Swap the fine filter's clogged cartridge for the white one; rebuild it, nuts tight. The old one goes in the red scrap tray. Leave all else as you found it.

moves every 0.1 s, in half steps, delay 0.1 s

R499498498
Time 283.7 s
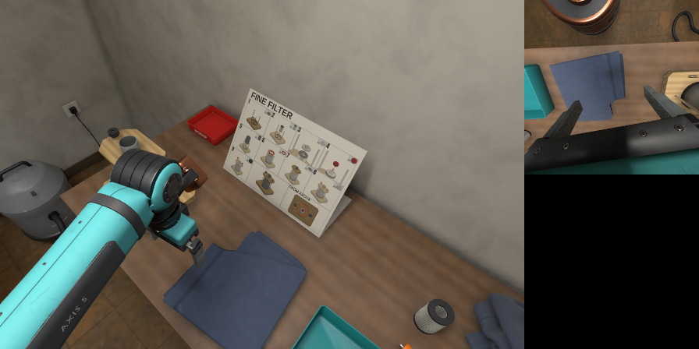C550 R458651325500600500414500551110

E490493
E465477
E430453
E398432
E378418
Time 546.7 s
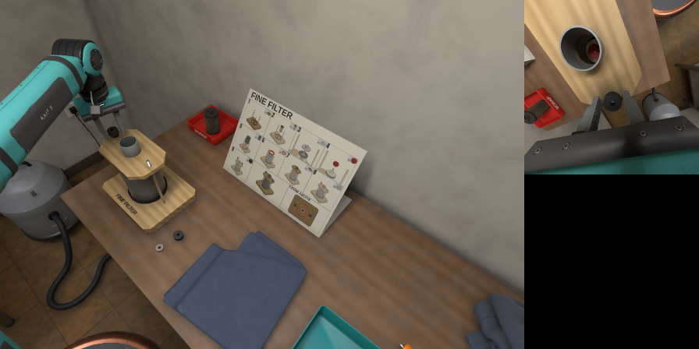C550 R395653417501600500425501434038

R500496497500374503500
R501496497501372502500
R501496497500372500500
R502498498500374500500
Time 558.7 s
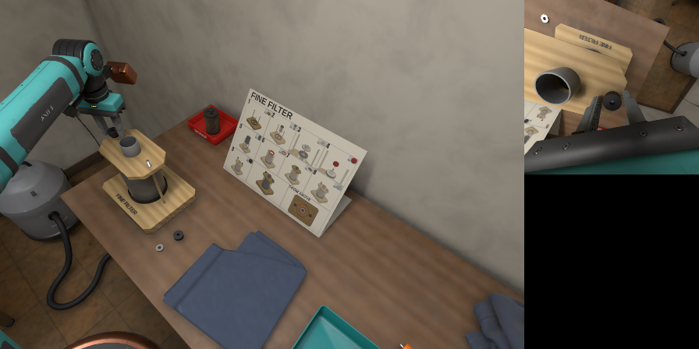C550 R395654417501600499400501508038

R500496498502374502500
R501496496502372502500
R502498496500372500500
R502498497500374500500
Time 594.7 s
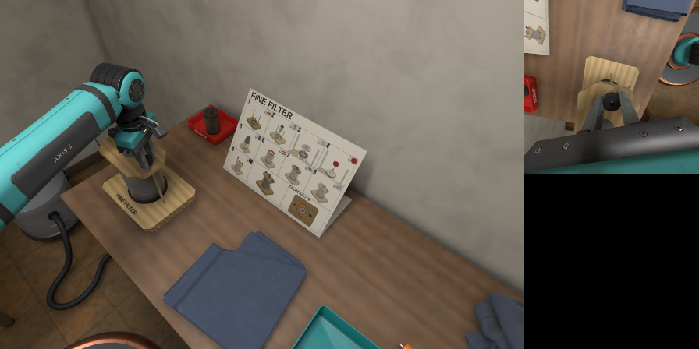C550 R427653389500600499465499406028

R500498500502632499500
R500498503501632499500
R501498503501632498500
R501498503501632498500
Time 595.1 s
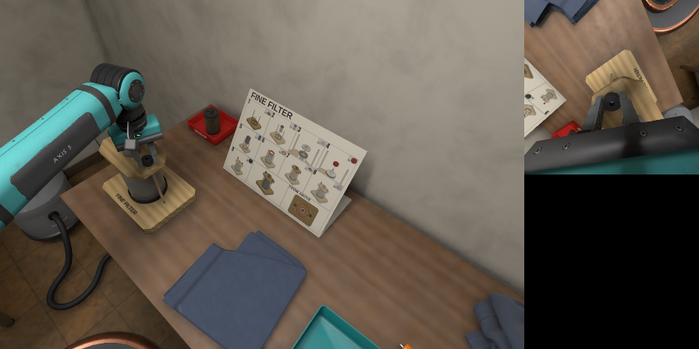C550 R427653389499600499407499463028

R502498500500632498500
R502498500500632498500
R502498500500632498500
R503498501499632498500
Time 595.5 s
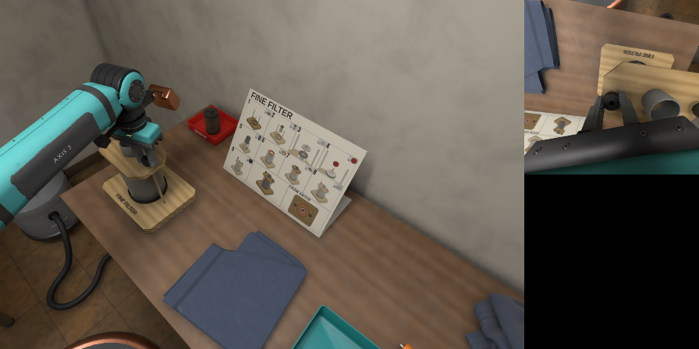C550 R426653389499600500410499544027

R503498500499632498500
R503498500498632499500
R503498499498632499500
R502498499499632498500
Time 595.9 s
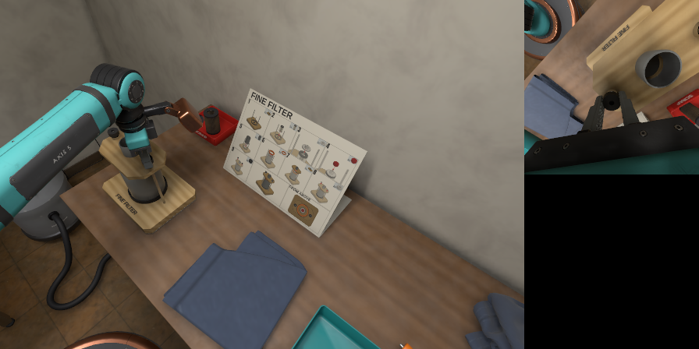C550 R426653389499600501472499596027

R504498500498632498500
R504498499498632500500
R504498499498632501500
R503498498498632501500
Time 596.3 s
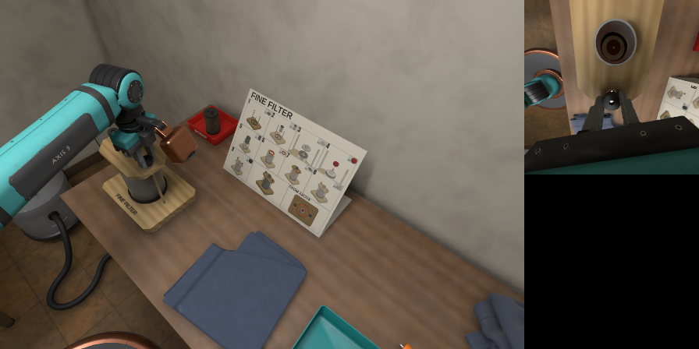C550 R426653389500600501552499585027

R503498500499632501500
R503498499499630502500
R503498499499598502500
R502498498500554502500
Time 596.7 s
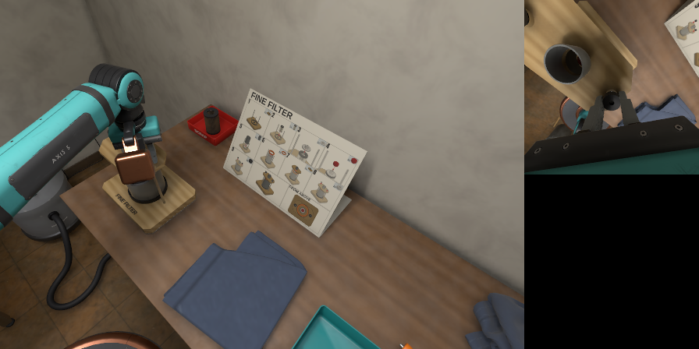C550 R426653389500600501598499519027

hold
hold
hold
R502498498500454500511
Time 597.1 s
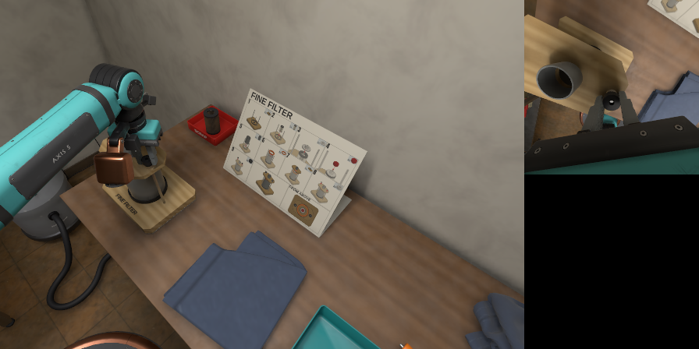C550 R426653389500600500600500495027

R502498498500408500500
R500498498500372500500
R498498498500366500500
R499498497500366500500
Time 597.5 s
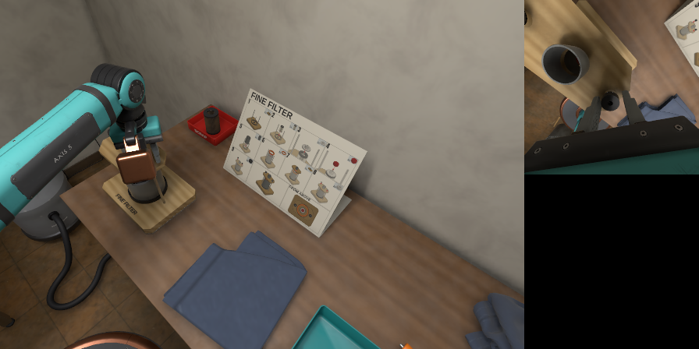C550 R427653389500600500592500539038

R500498497500368500500
R500498497500368500500
R499498498500368500500
R499498498502368499500
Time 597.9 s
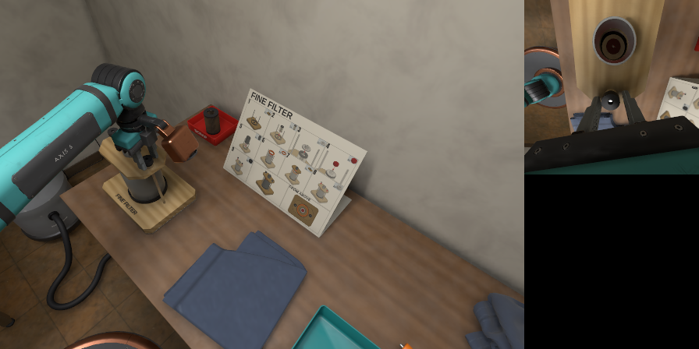C550 R427653389500600500533501595038

R500496498502368500500
R500496498502368500500
R499498498500368500500
R499498497500370500500
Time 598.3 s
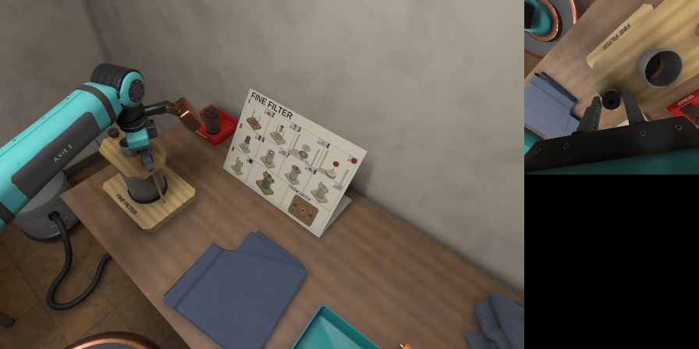C550 R427653389500600500452500588038

R500498497502370501500
R500496497501368502500
R501498497501368502500
R500498498500368500500
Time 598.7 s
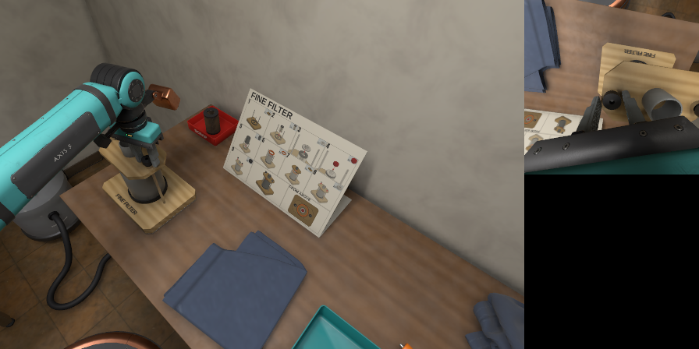C550 R427653389500600500403500524038

R500498498502368500500
R498498498502368500500
R499498497499368502500
R499498497499368502500
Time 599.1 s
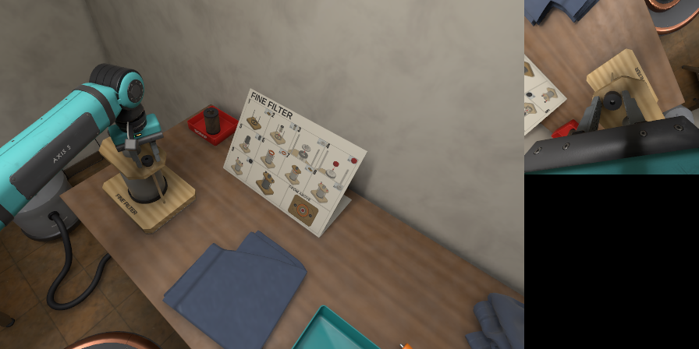C550 R427653389501600500417501444038

R500498500499368501500
R501498497500368500500
R499498498500368500500
R500498498500368500500
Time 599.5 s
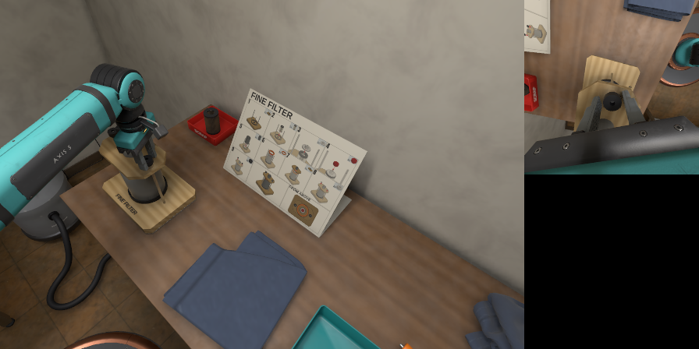C550 R427653389500600500486500401038

R500498498498370500500
R501498498498370499500
R499498497498402499500
R498496499500446500500
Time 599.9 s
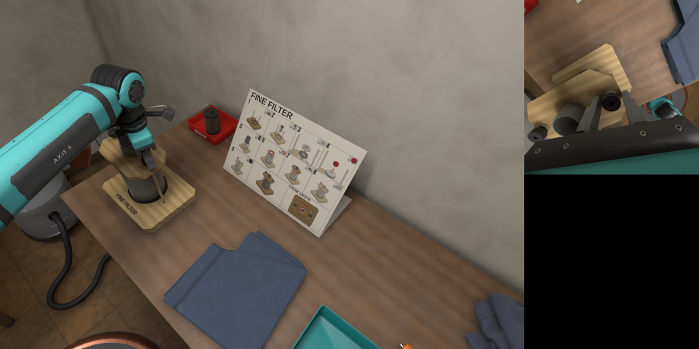C550 R427653389500600500564500423038

hold
hold
hold
R500498497500546500462
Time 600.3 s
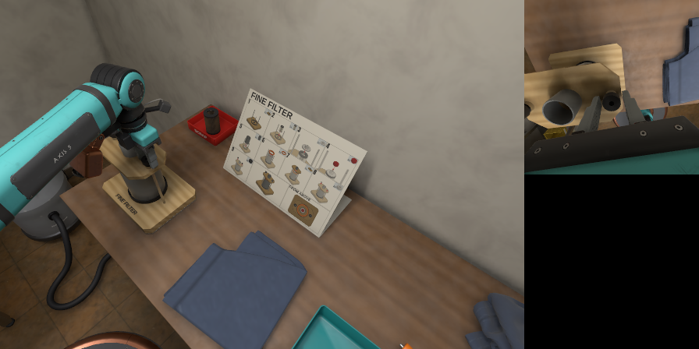C550 R427653389500600500580500440038

R500498497500592500500
R500498497500628500500
R500498497500634500500
R499498497500634500500
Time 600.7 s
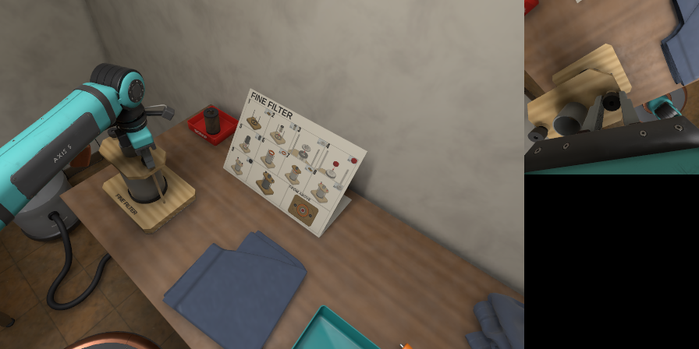C550 R427653389500600500546500411027

R501498498500632500500
R500498500500632500500
R500498500502632500500
R498498501502632499500
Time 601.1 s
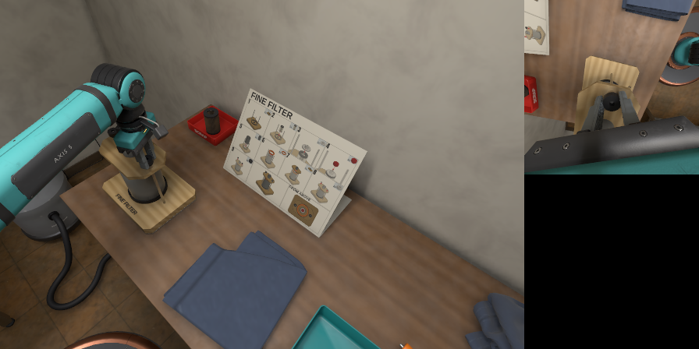C550 R427653389500600499465499406027

R498498501502632499500
R500498503501632499500
R501498503501632498500
R501498503501632498500
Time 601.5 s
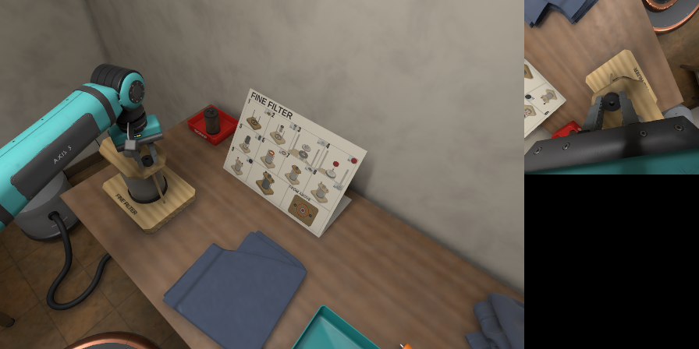C550 R427653389499600500407499463027

R502498502500632498500
R502498504500632498500
R503498503500632498500
R504498503499632498500
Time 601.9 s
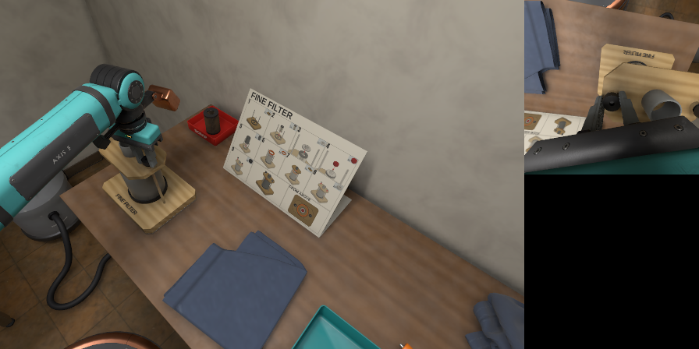C550 R426653389499600500410499544027

R504498502500632497500
R504498501500632497500
R506498501499632497500
R506498502499632498500
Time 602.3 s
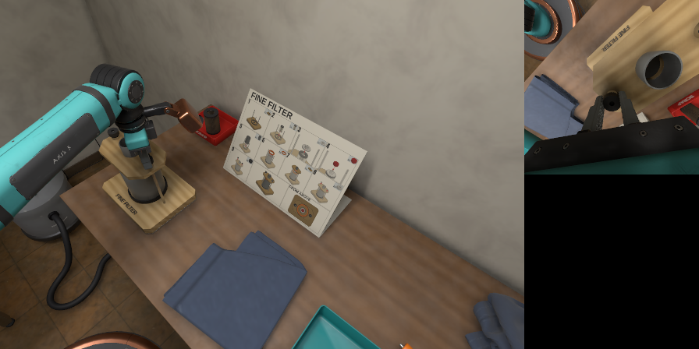C550 R426653389499600500472500596027

R506498500498632498500
R506498499498632498500
R506498498497632499500
R505498497497632499500
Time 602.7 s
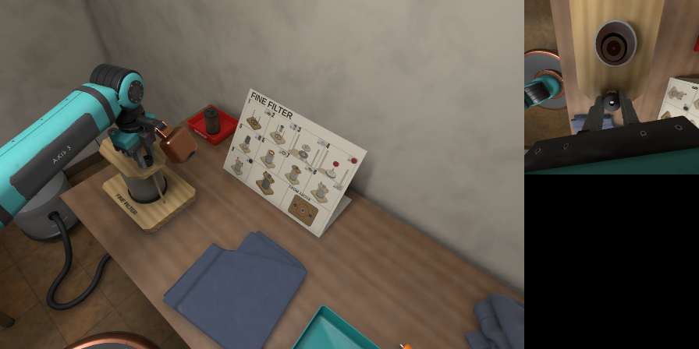C550 R426653389499600501553500585027

R506498497499632499500
R505498496497630501500
R503498497498598499500
R503498496498554500500
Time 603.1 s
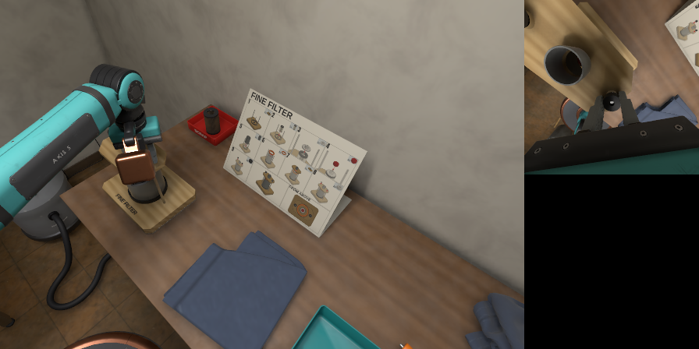C550 R426653389500600501598500518027

hold
hold
hold
R502498496498452500511
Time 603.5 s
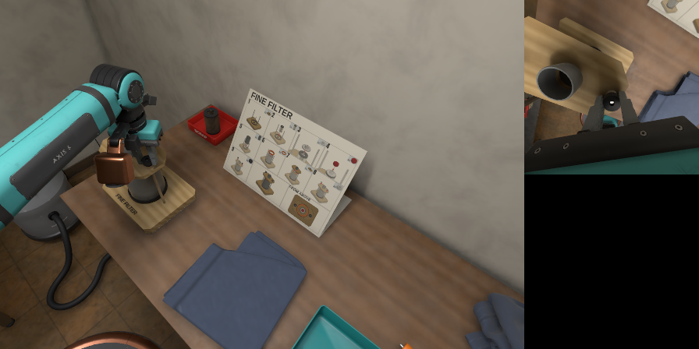C550 R426653389500600501600500495027

R502498496498406500500
R502498496498372500500
R500498498500368500500
R499498497500368500500
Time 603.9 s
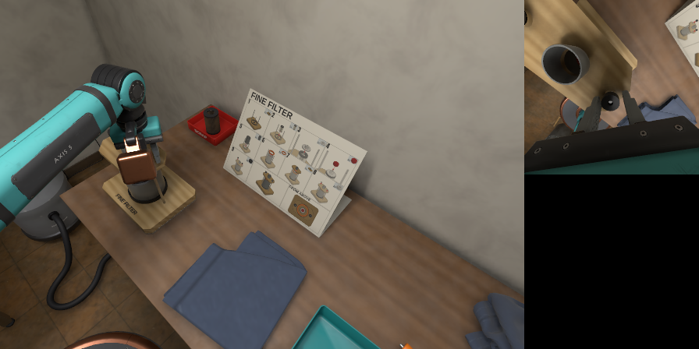C550 R427653389500600500592500539038

R498498499500368500500
R499498499501368499500
R499498498502368499500
R499498496502368499500
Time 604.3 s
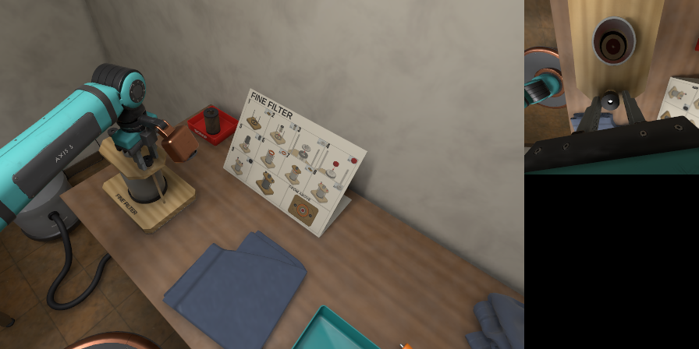C550 R427653389500600499533501594038

R499498496500368500500
R500498498500368500500
R501498498502368501500
R499496497502368501500
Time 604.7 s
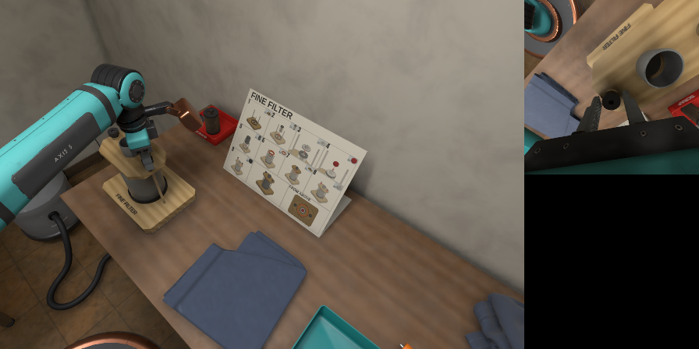C550 R427654389500600499452501588038

R500496497502368501500
R500496497500368500500
R499498498500368500500
R500498498500368500500
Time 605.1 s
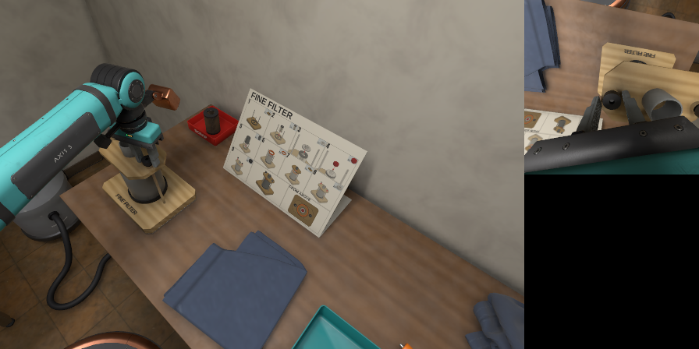C550 R427653389500600500403500523038

R500498498500368502500
R500498498500368502500
R501498498501368503500
R499498497502368501500
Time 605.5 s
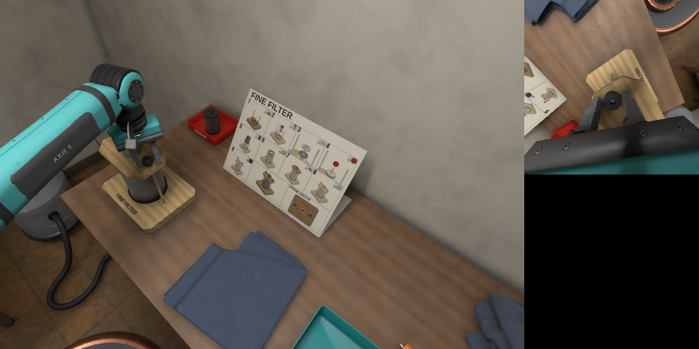C550 R427653389500600500417500444038

R500498497500370500500
R499498498500370500500
R499498498498368501500
R500498498498368500500
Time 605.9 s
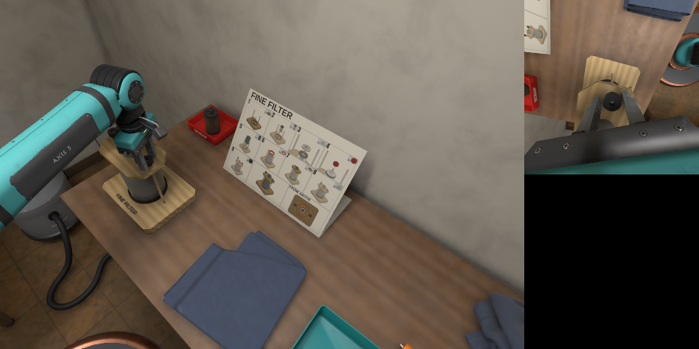C550 R427653389500600500486501401038

R500498498500368500500
R499498498500370500500
R499498497500402500500
R500498497498446499500
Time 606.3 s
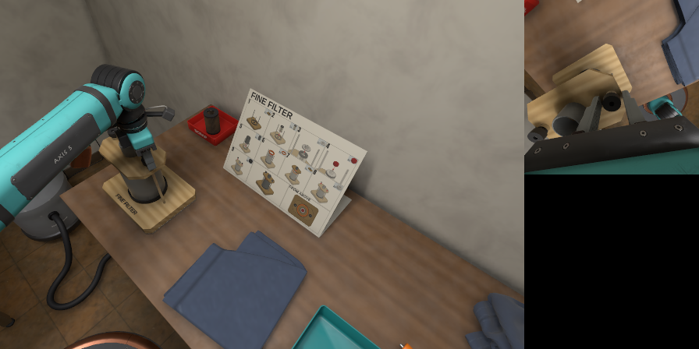C550 R427653389500600501564501423038

hold
hold
hold
R499498498500548500462
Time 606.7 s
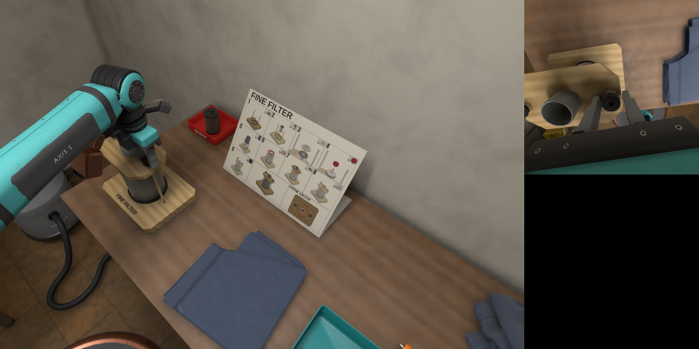C550 R427653389500600500580500440038

R499498498500594500500
R500498497500628500500
R501498498500632500500
R501498498500632500500
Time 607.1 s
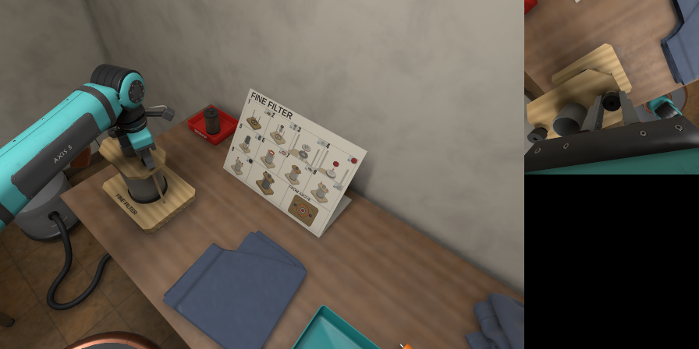C550 R427654389500600500546500411028

R501498498500632500500
R500498500500632500500
R500498500500632500500
R500498500502632499500
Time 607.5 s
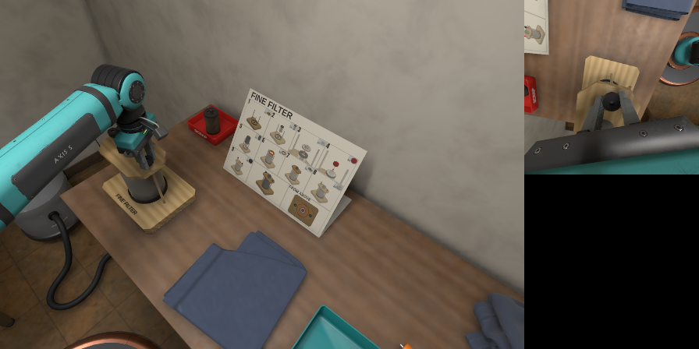C550 R427654389500600500465499406028

R500498500501632497500
R501498501500632497500
R502498501501632498500
R502498501501632498500
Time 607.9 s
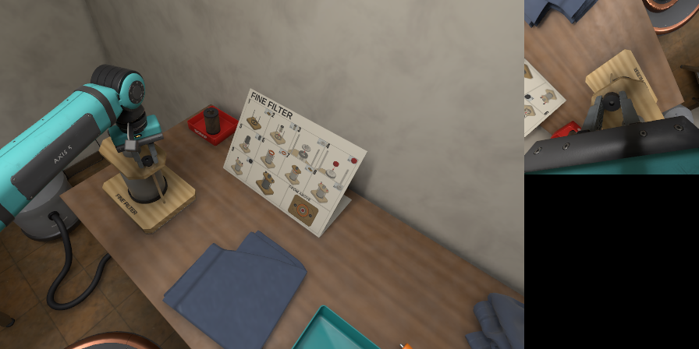C550 R427654389500600499407500463028

R502498502502632498500
R502498502502632498500
R502498501501632498500
R502498499499632498500
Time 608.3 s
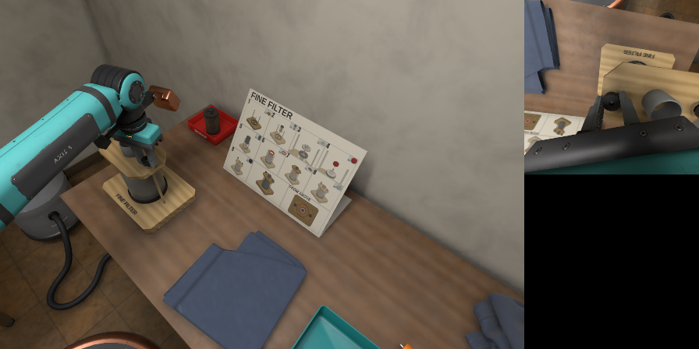C550 R426654389499600500410500544027

R502498499499632498500
R501498498498632499500
R503498499499632497500
R502498499499632498500
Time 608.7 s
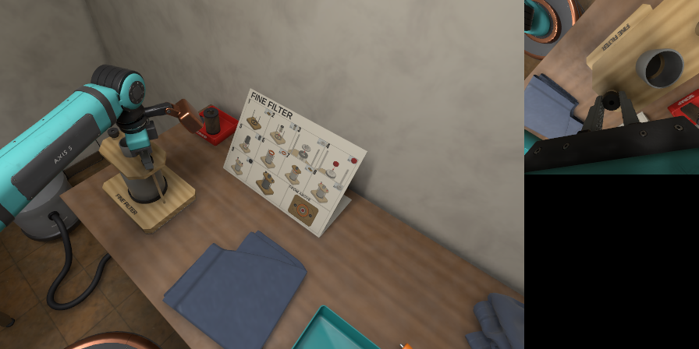C550 R427654389499600500472500596027

R502498500498632498500
R502498500498632498500
R502498499497632499500
R502498499498632501500
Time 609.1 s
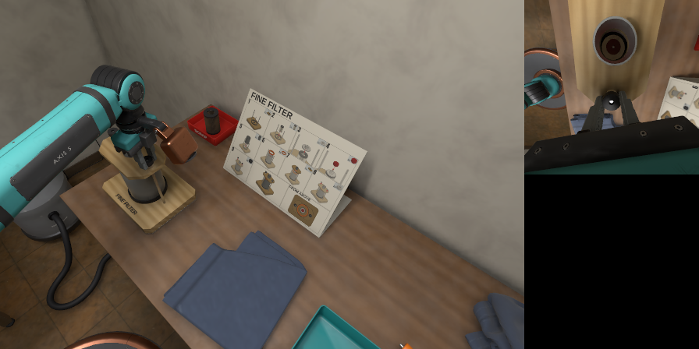C550 R427654389500600501552500585027

R503498500499632501500
R502498501499630502500
R502498501499598502500
R502498500498554502500
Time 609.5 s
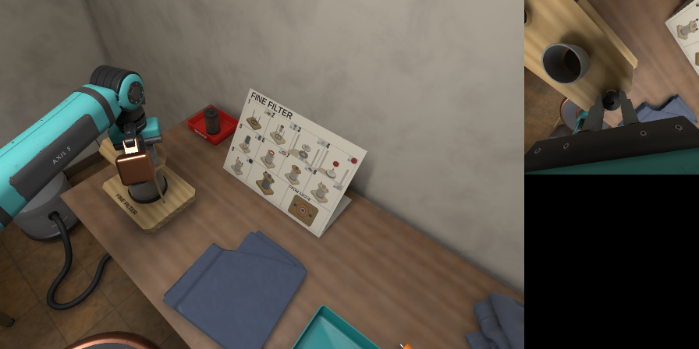C550 R426654389500600500598500519027

hold
hold
hold
R502496500500452500511
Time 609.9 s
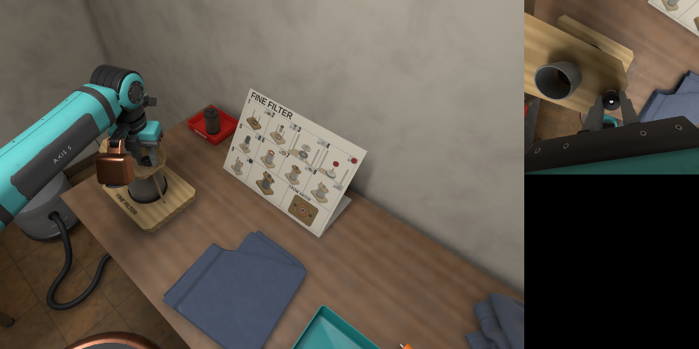C550 R426654389500600500600500495027

R502496500500406500500
R502498500500372502500
R498498498500368502500
R499498497502368501500
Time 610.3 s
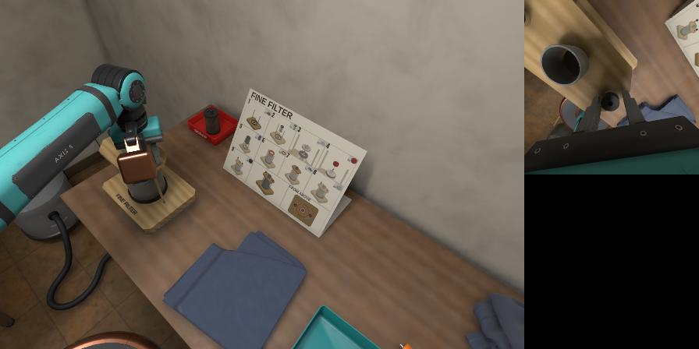C550 R427654389500600499592500539038

R500496497503368500500
R500498497501368499500
R498498497502368499500
R499498498500368500500
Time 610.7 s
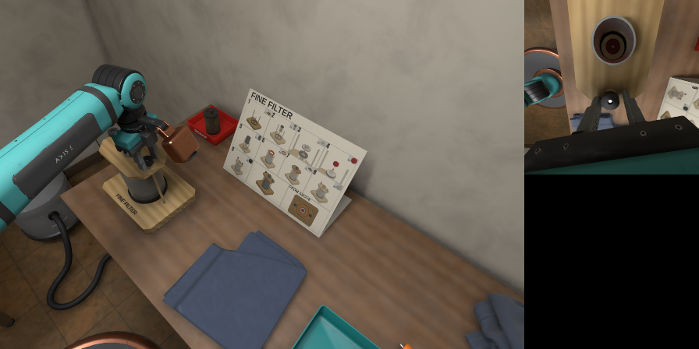C550 R427654389500600500533500594038

R500496498500368500500
R500498498502368500500
R499498498502368501500
R499498497502368501500
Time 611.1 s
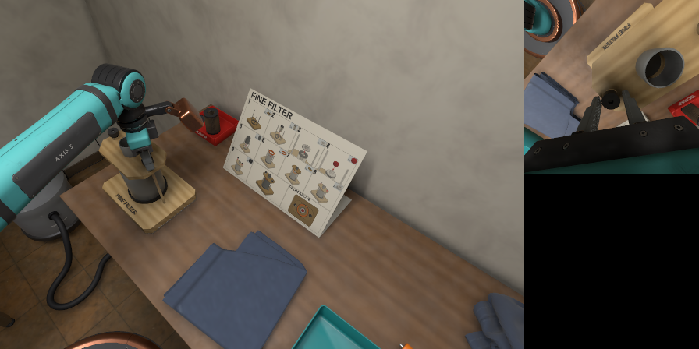C550 R427654389500600499452501588038

R500496497500368500500
R500498497500368500500
R499498498501368502500
R500498498502368501500
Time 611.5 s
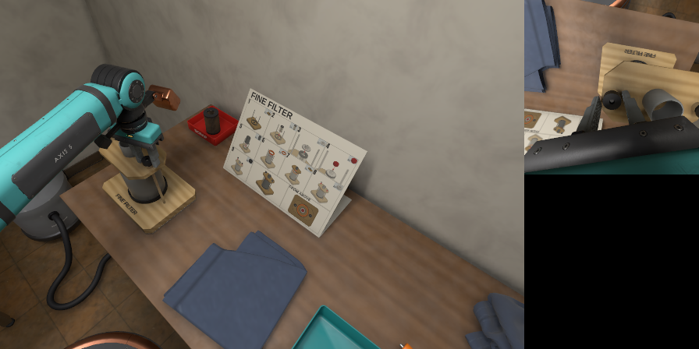C550 R427654389500600499403501523038

R500498498502368502500
R500498498500368500500
R499498497500368500500
R498498499500368500500
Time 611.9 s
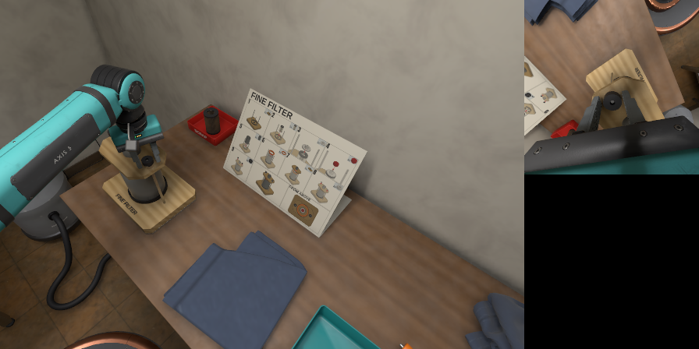C550 R427654389500600500417500444038

R500498497499370501500
R501498497498370501500
R501498497498368501500
R500496498500368500500
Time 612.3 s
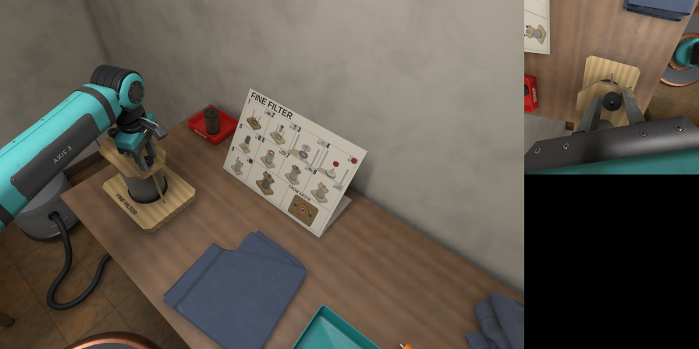C550 R427654389500600500486500401038

R498496498500368500500
R498498499500370500500
R498498499500402500500
R501498498500446500500
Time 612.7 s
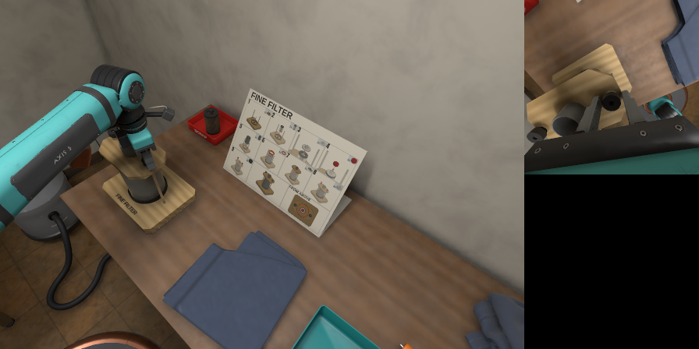C550 R427654389500600500564500423038

R500498497
hold
hold
R499498498500546500462
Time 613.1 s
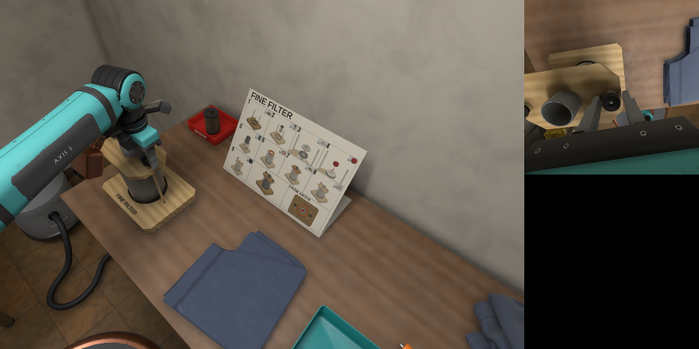C550 R427654389500600500580500440038

R500498497500592500500
R500498497500626500500
R500498497500630500500
R501498498500630500500
